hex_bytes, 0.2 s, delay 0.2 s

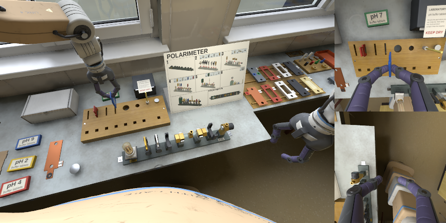R 350 434 158, 0 100 -1, 24 -1 -97, 35, tips 0 -26 146, 0 25 147. L -245 480 410, 0 100 0, 97 0 24, 0, tips 0 7 145, 0 -8 146. Base. Head 5 56. Camera 646, 0 83 56, 100 0 0

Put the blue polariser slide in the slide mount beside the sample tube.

800800800800800800B94800800800800800800660965724800800800FF7800800800800800800800800800800800
